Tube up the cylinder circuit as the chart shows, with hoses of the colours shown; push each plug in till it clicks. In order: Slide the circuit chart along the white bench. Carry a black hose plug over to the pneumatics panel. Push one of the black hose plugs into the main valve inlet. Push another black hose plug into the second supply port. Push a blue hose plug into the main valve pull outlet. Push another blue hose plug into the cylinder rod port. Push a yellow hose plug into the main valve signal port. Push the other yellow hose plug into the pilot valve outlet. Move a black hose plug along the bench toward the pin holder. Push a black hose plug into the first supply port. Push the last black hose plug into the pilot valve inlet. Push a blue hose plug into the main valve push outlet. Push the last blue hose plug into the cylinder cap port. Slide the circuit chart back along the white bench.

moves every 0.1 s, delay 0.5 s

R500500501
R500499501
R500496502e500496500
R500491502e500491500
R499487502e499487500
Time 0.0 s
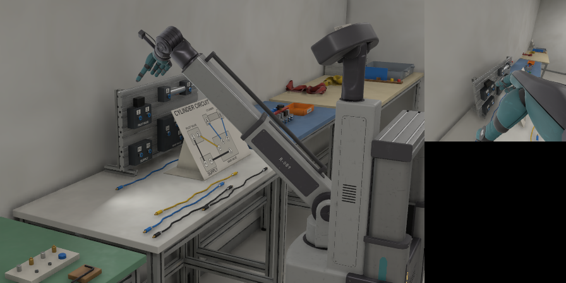C516 R441592795443579524527490596093t515490622i521603619m504605623r487605619l472601598e483574753

R499484501e500483500
R500480501e500479500
R500476501e500476500
R500473502e500473500
R500471502e499471500
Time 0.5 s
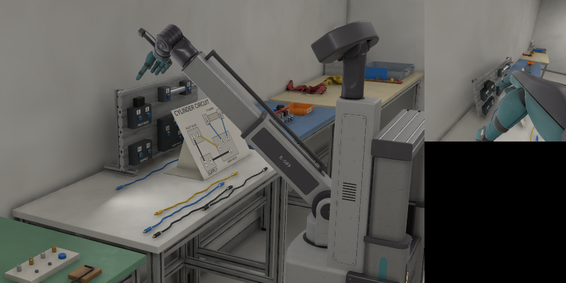C516 R441589795443579524527490596093t515490622i521603619m504605623r487605619l472601598e483572753

R500475502e500475500
R500479501e500479500
R499479501e500479500
R499481502e499481501
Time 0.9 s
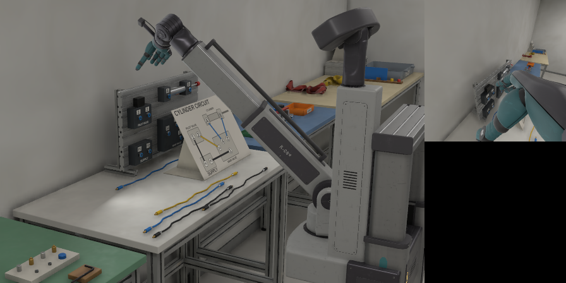C516 R441580795443579524527490596093t515490622i521603619m504605623r487605619l472601598e483563753

R500483502e500482500
R500481502e501480500
R500478501e500478500
R500478501e500477500
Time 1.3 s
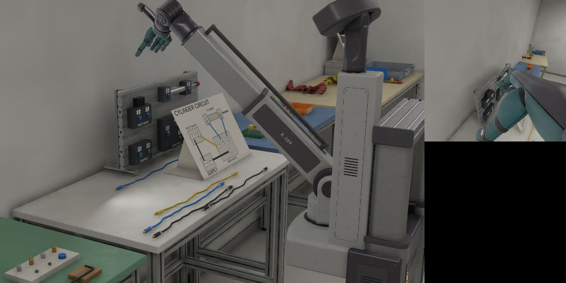C516 R441569795443579524527490596093t515490622i521603619m504605623r487605619l472601598e483552753

R500478502e500478500
R499478502e499477500
R499478502e499477500
R500477501e500477500
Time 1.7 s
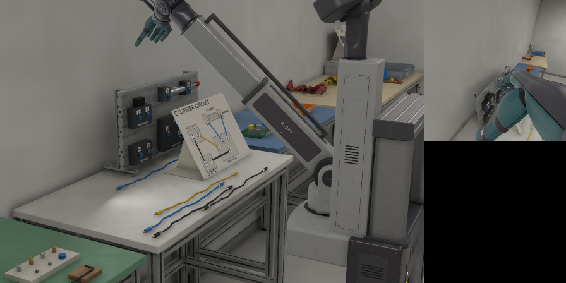C516 R441560795443579524527490596093t515490622i521603619m504605623r487605619l472601598e483543753

R500477501e500477500
R500478502e500477500
R500478502e500478500
R500478502e500478500
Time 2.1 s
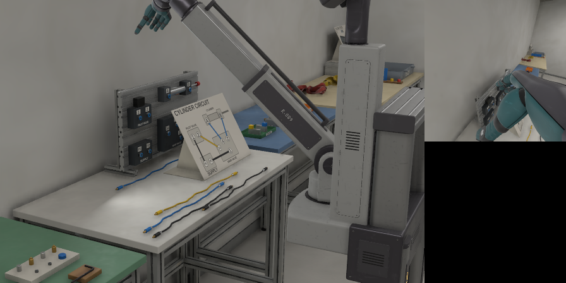C516 R441550795443579524527490596093t515490622i521603619m504605623r487605619l472601598e483533753

R499479502e500478500
R499478502e499478500
R500478502e500478500
R500480501e500480499
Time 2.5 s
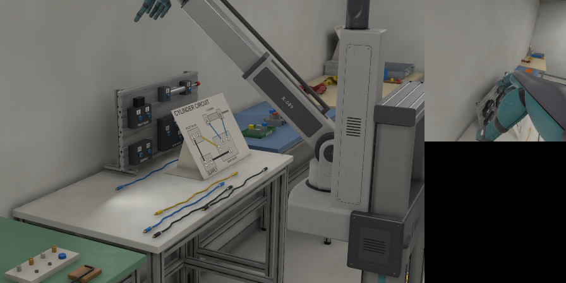C516 R441540795443579524527490596093t515490622i521603619m504605623r487605619l472601598e483523753

R500484501e500483500
R500488502e501487500
R500492502
R499496502
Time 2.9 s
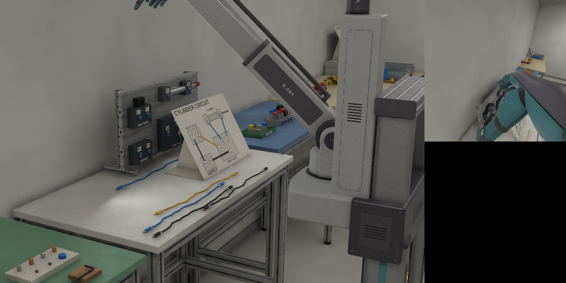C516 R441530795443579524527490596093t515490622i521603619m504605623r487605619l472601598e483513753

hold
hold
R500499502
hold
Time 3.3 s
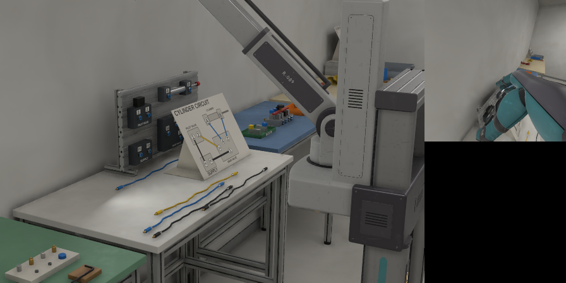C516 R441523795443579524527490596093t515490622i521603619m504605623r487605619l472601598e483506753

hold
B504494500
B511483500
B518471500
B524461500
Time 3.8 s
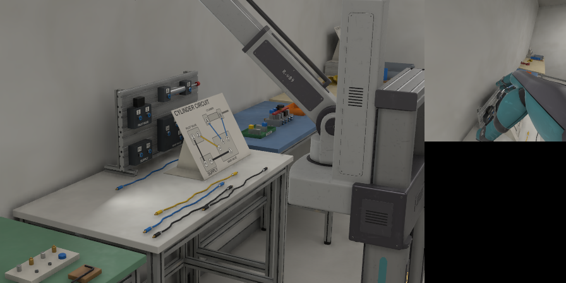C516 R441522795443579524527490596093t515490622i521603619m504605623r487605619l472601598e483505753

B528456500
B528456500
B524461500
B518471500
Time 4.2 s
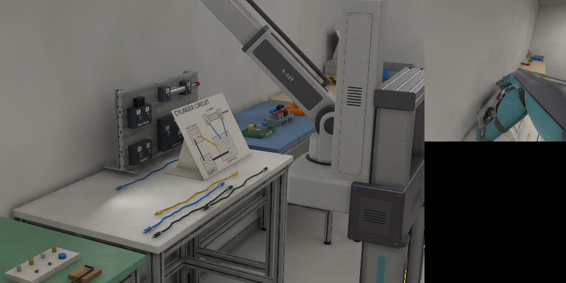C516 R441522800443578524527490596093t515490622i521603619m504605623r487605619l472601598e483505757

B511484499
hold
hold
hold
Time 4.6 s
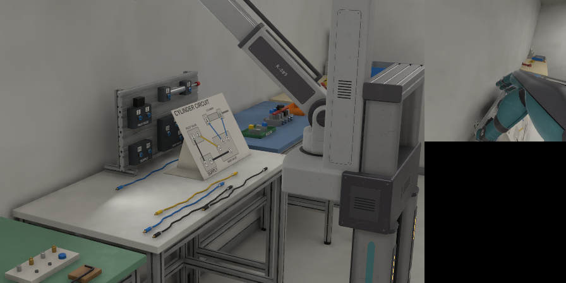C516 R439522824443579524527490596093t515490622i521603619m504605623r487605619l472601598e481505778

hold
hold
hold
hold
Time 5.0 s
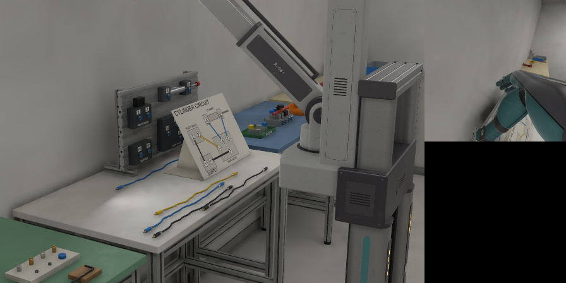C516 R438522831443579524527490596093t515490622i521603619m504605623r487605619l472602598e480505788

R504512509498496498500t500502500i500499501m500498500r500498500l500499501
R508525518495492497500t500505500i500496501m500495500r500495500l500497502
R512534525494489495500t500508500i500492502m500492500r500492500l500494503
R515538527493487494500t500510500i500490503m500490500r500490500l500493504
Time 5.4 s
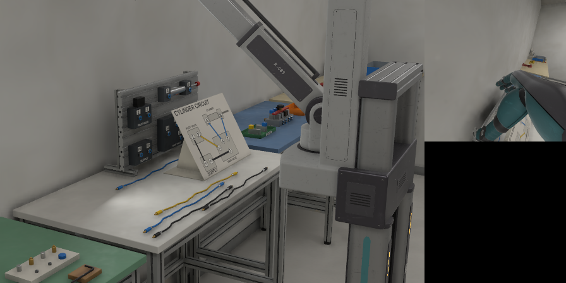C516 R438522831443579524527490596093t515490622i521603619m504605623r487605619l472602598e480505788

R516540529493485493500t500511500i500493502m500489500r500489500l501492504
R517540530493485492500t500511500i500494502m500488500r500489500l501493503
R517540530493485492500t500511500i500494501m500488500r500489500l501493503
R516539529494485492500t500509500i500491501m500490500r500490500l500492503
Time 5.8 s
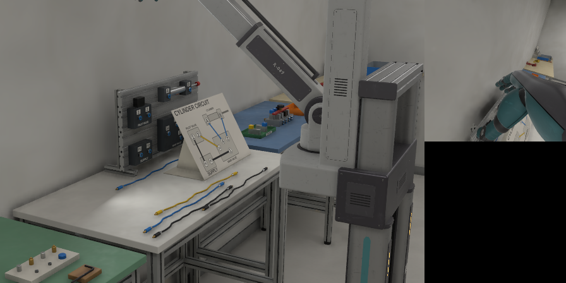C516 R441529835444581516519493598093t515493622i521601620m504602623r488602620l472600600e483508793

R516539528494485492500t500507500i500490501m500495500r500496500l500496501
R516538527495485491500i500495500m500497500r500497500l500496501
R516538527496484491500t500498500i500497500l500497501
R516538527496485491500t500499500
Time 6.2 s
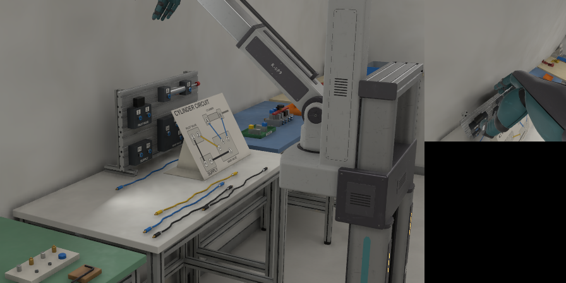C516 R448547846452588495496503600069t515506622i521591622m504588623r488589620l472590604e493519811

R516538527496485491500t500501500i500498500
R515538527497484490500t500509499i500496500m500497500
R514538526498484490500t500501500i500501500m500499500
R514538525499485491500t500503500i499500500
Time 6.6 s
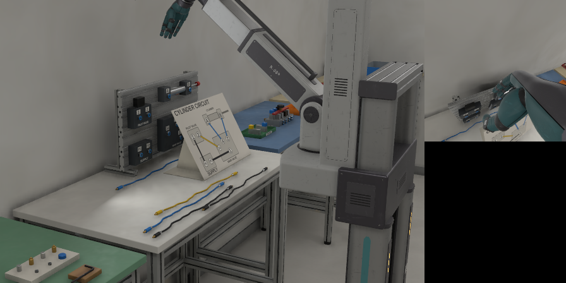C516 R456565857467592477473514595052t515514622i521582623m504581623r488582620l473584606e499530829

R514539525499484491500t500497500i500501500m500501500
R514538524499484490500m500501500
R513538524500484490500
R512538524500485491500
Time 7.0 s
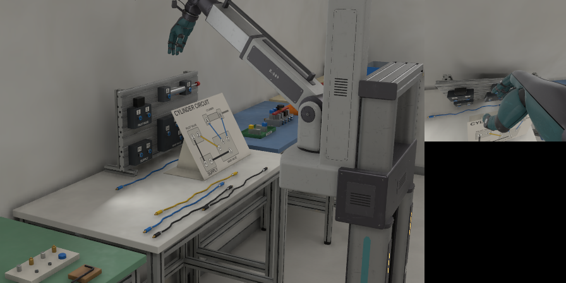C516 R464582868487593466453524585047t515517622i521579623m504579623r488581620l472582606e502541846

R511535522501485492500
R511533521501486492500
R510530518501488493500
R509526516502489494500
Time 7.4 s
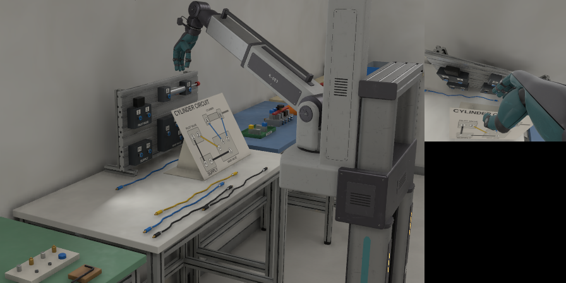C516 R471599879509593464438533571049t515515622i521580623m504580623r488581620l472582606e502553861

R507522514502490495500
R506519513501491495500
R505516511501493496500
R504513508501494497500
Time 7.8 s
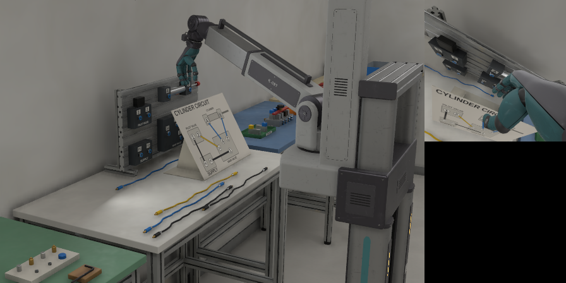C516 R477614888527591468428541556050t515515622i521580623m504580623r488581620l472582606e501564872

R502507504
hold
hold
hold
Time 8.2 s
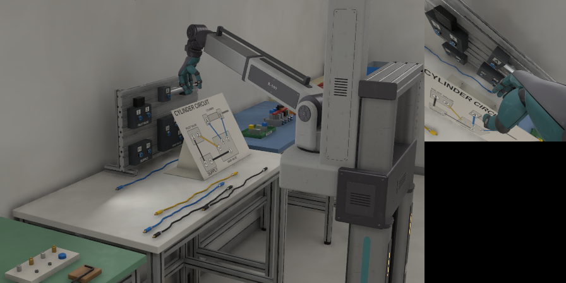C516 R481624895539589475424546545050t515515622i521580623m504580623r488581620l472582606e500573878

R499500500
hold
R498500501
hold
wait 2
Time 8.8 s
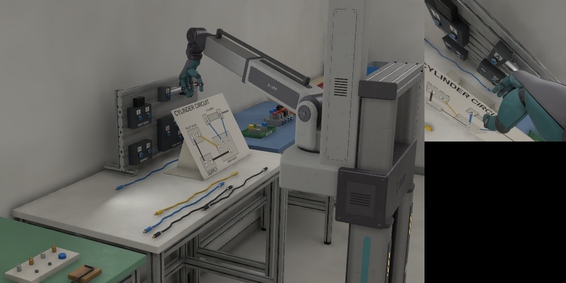C516 R482627896541588477423547543050t515515622i521580623m504580623r488581620l472582606e499575880

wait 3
R504510497
R508520495
R509524494
R508523495
R508521495
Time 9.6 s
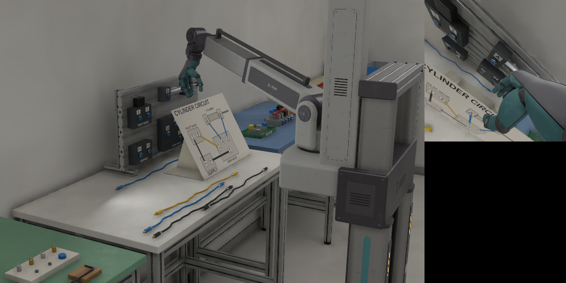C516 R481627896541588477423547543050t515515622i521580623m504580623r488581620l472582606e499575880

R508518496
R507515496
R505512497
R502507499
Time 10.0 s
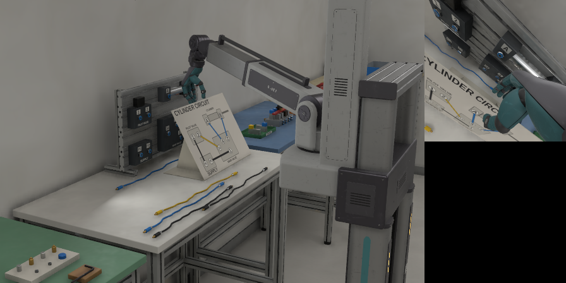C516 R485635894541588477423547543050t515515622i521580623m504580623r488581620l472582606e502582878

hold
hold
R500500500
hold
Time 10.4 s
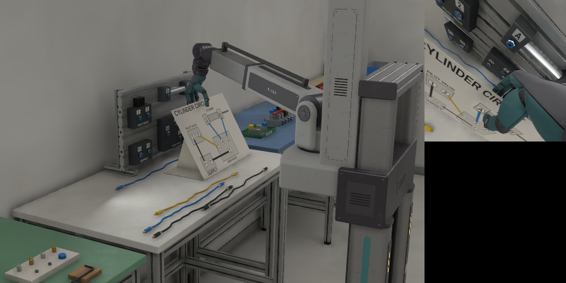C516 R488642892541588477423547543050t515515622i521580623m504580623r488581620l472582606e505589876

hold
Rt500503500i500499500m500496500r500496500l500497501
Rt500505500i500497500m500495500r500495500l500495501
Rm500495500r500495500
Rm500495500r500494500l500495501
Ri500496500m500495500r500494500l500495501
Rt500501500i500493500m500495500r500494500l500495500
Rt500504500i500493500m500495500r500494500l500496500
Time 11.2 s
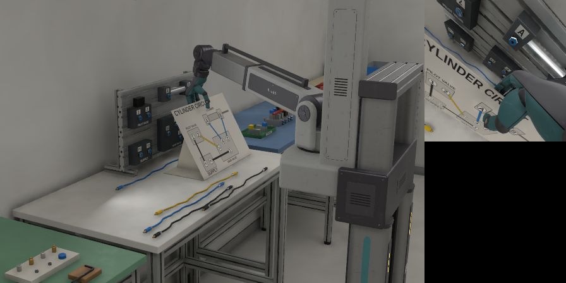C516 R489644892541588477423547543048t515516622i521580623m504578623r488579620l472580607e506590875

Rt500504500i500492500m500495500r500494500l500496500
Rt500504500i500493500m500495500r500494500l500494500
Rt500504500i500493500m500495500r500494500l500494500
Rt500505500i500493499m500495500r500494500l500495500
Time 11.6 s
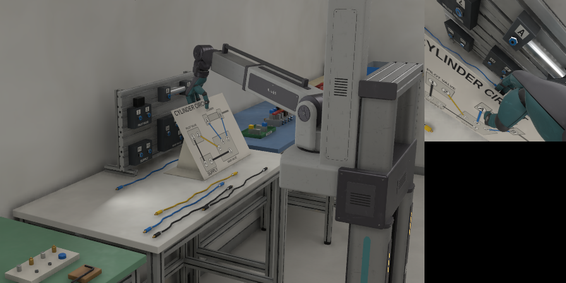C516 R489644892541588477423547543039t515520622i521576623m504572623r488572620l472574608e506590875

Rt500505500i500493499m500495500r500494500l500495500
Rt500505500m500495500r500494500l500495500
Rt500505500m500495500r500494500l500495500
Rt500505500i500497499m500495500r500494500l500495500
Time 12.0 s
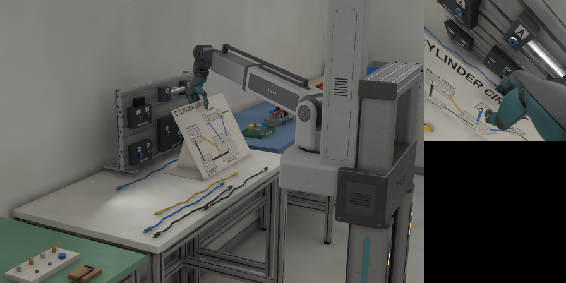C516 R489644892541588477423547543027t515524622i521566623m504566623r488565620l472568608e506590875

Rt500505500i500496499m500495500r500495500l500495500
Rt500506500m500495500r500499499l500495499
Rt500506500i500502501m500496500l501496499
Rt500506500i500502501
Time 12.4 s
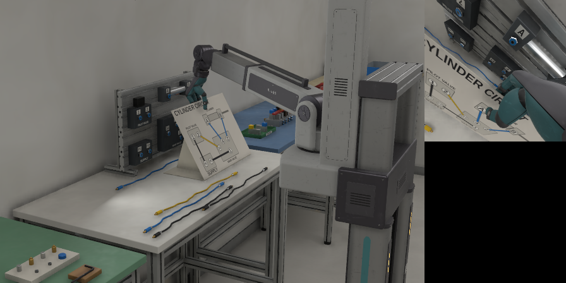C516 R489644892541588477423547543015t515529622i521559622m504559623r488557620l472561608e506590875

Rt499505500i500498500m500499500
Ri500496499m500500499l500501500
Rt500500499i500496499
Rt501508497m500496498l500499500
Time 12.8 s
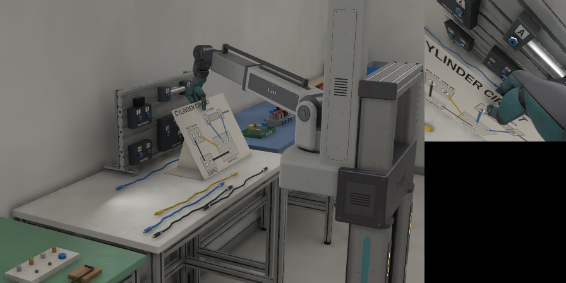C516 R489644892541588477423547543004t516535622i521555621m504554623r487554620l472555607e506590875

Rt503522490i499491497m500491497r500498499l500496500
Rt505533482i499485494m501488495r501496499
R499496501t505535479i499483493m501487494r501496498l500498500
R499489501t505536478i498483492m502486493l501498499
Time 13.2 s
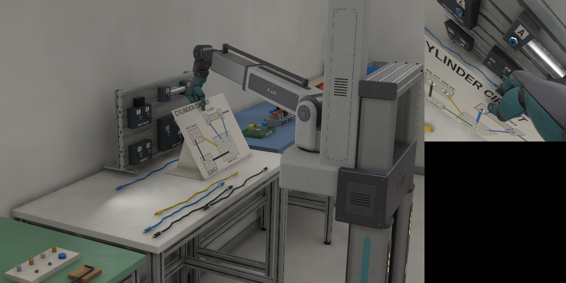C516 R489644892541588477423547543000t515539623i521554621m504554623r487554619l473554607e506590875

R499481500500501500500l501498499
R500474500i499482492m504486493r500499500
R501467500
R502463501
R511466502500503499500r500499500l499501501
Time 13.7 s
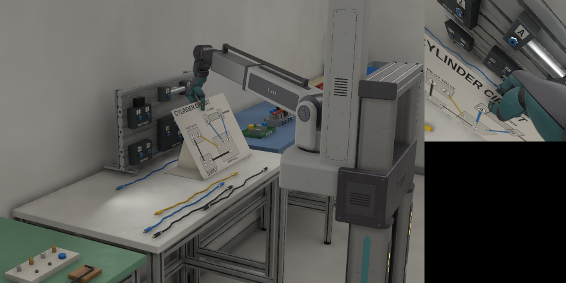C516 R489643892541588477423547543000t516541622i522552620m504552623r488553619l472552607e506590875

R525475503500507499500
R536486504500509500500
R541494504500510500500t504535479r500498499l500499500
R542499505500511499500
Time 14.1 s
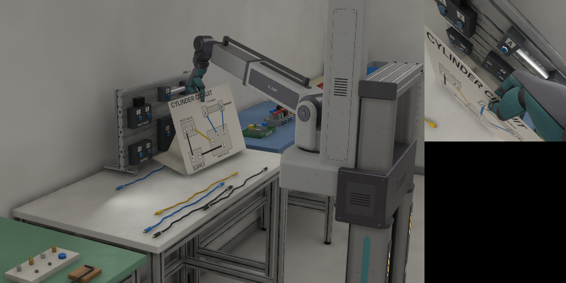C516 R489632892541588477423547543000t515542622i521553621m503552624r488551618l473550606e506581876

R543499505499511499500
R543499506499511499500
R542499507500512499500
R539499509500513499500
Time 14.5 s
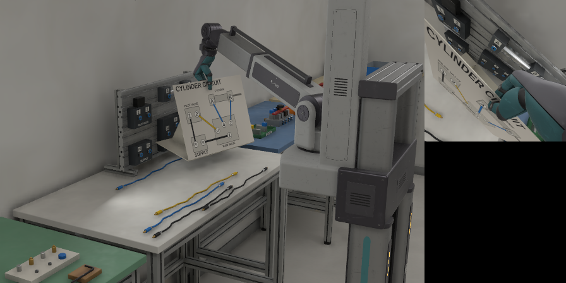C516 R499621893538589474427546550000t516542622i520553620m503552624r488551618l472551606e515571876

R536500510500513499500
R532500512500513499500
R528499512500513499500
R524499513500514499500
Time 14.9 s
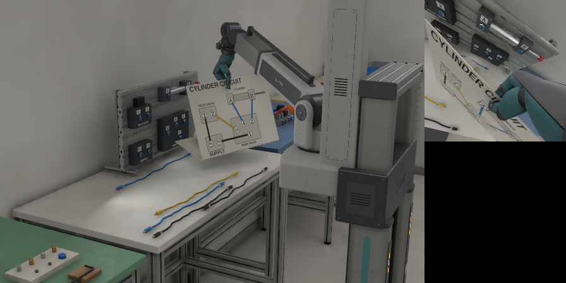C516 R518621895533588467437547561000t516542622i520553621m503551624r488550618l473550606e532572876

R521500514500514500500
R518500514500513500500
R515499514500513499500
R514499515500514499500
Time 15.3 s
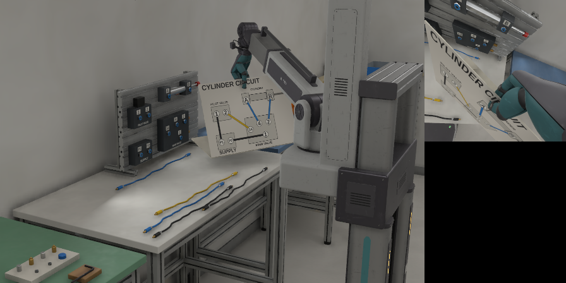C516 R534621899526588461450547573000t516542622i520553621m503551624r488550618l473550606e546572878

R514499515501514499500
R514499515501513499500
R513499515500513500500
R512499515500513500500
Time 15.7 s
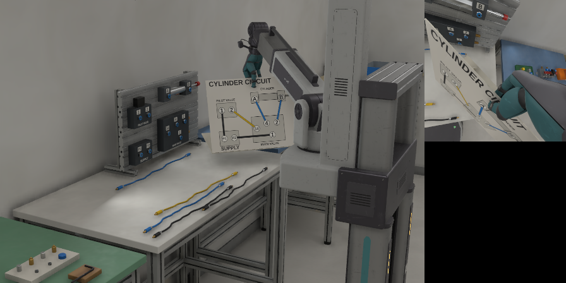C516 R544621905517588456467547582000t516542622i520553621m503551624r488550618l473550606e555572883

R510499515500513499500
R507499515500514499500
R503499516500514500500
R498499517500513500500t503535478m502486492l500499500
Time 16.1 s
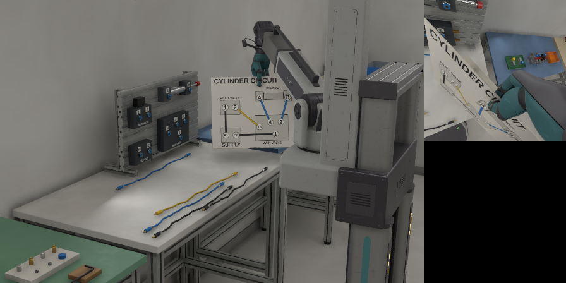C516 R550621911508588454485547587000t516542622i520553621m503551624r488550618l473550606e560572888

R492499518500513500500
R482500518501513500500
R472500519501513499500
R468505519500512499500
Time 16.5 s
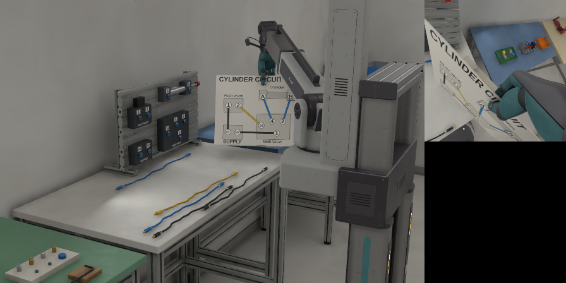C516 R555621918498588453503547588000t516542622i520553621m503551624r488550618l473550606e563571894

R470514516500510500500
R479522511500507501500
R490528505
R497529501
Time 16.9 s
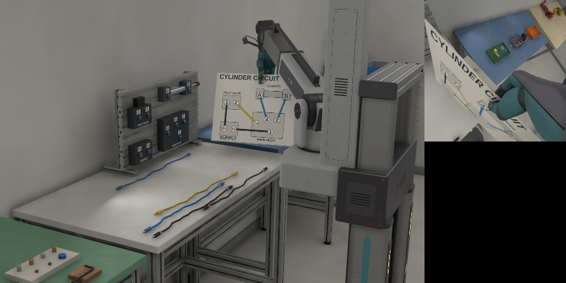C516 R551621926488588454521547586000t515542622i520553621m503551624r488550618l473550606e560571901

R500526501t502534479r500500501l500499500
R502521504
R503517507
R504512508r500498499
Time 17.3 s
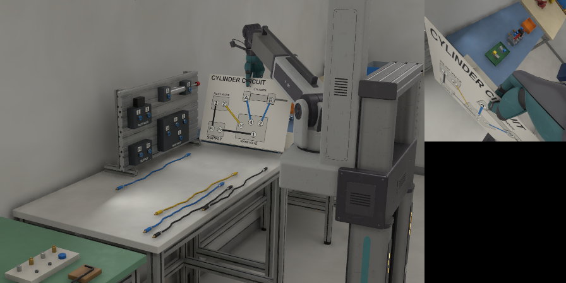C516 R539627933482588456534547581000t515542622i520553620m503551624r488550618l473549606e549576907

R503511506
R502507504
R500502502
hold
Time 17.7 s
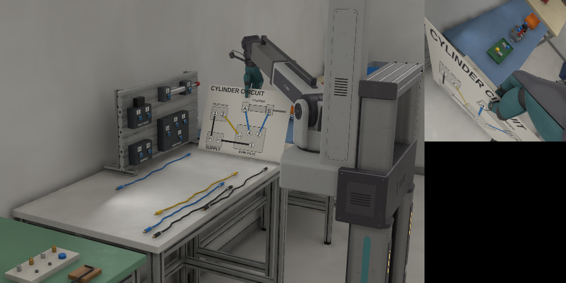C516 R539639934481588456534547581000t515542622i520553620m503551624r488550619l473549606e549586908

R499501500
hold
Rt500519491i500490496m501493496r500499499
Rt499500500i500501500m500501500r500501500
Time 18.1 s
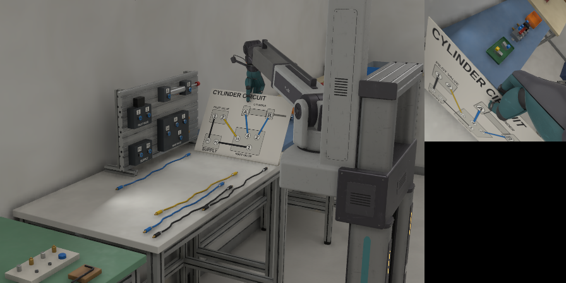C516 R541644937481588456534548581000t515542622i520553621m503551623r488550618l473549606e550590911

Rt500499500l500501500
Rr500501500
Rt500500499i499500500m500501499r500501500l500502500
Rt500500499i500501501m500501500r500502500
Rt500496499i500505501m500505500r500505500l499505501
Rt500493499i501508502m500509500r500509501l499511502
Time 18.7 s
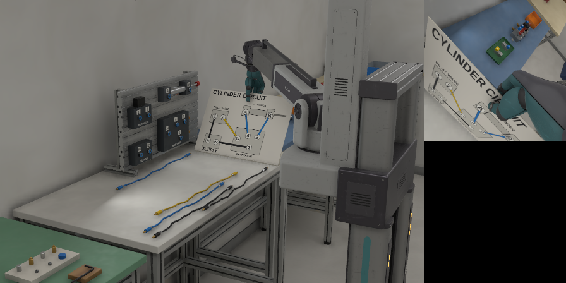C516 R541644937481588456534547581000t515540623i520554621m503552624r487551618l473549606e550590911

Rt500490500i501511502m500512500r500509500l499515501
Rt500490500i501512501m501512499r500509500l500515501
Rt500490500i500512500m501511499r500510500l501514500
Rt500491500i500511500m501510500r500512501
Rt500493500i500506499m500507500r500511501l500508499
Ri500502499
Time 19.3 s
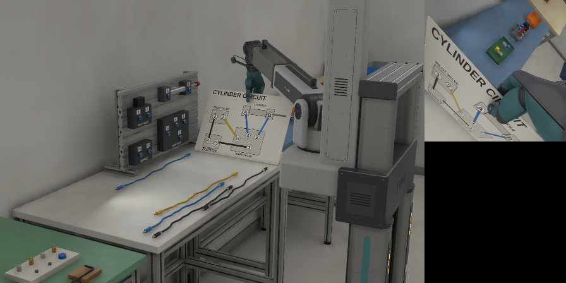C516 R541644937481588456534547581007t515536622i520559622m503557623r487556619l472555607e550590911

Ri500499499r500503500
hold
hold
hold
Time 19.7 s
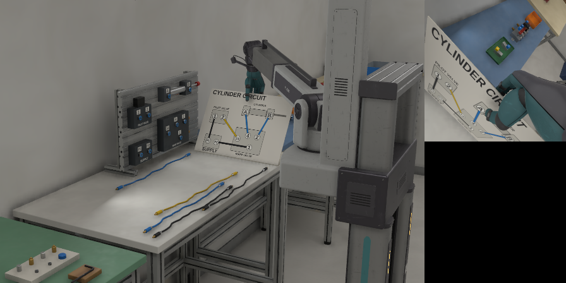C516 R541644937481588456534547581033t515524622i521574624m504571623r487569619l473572608e550590911

R501491504
R503481509
R505476511500500499500
R505475511
R504475511
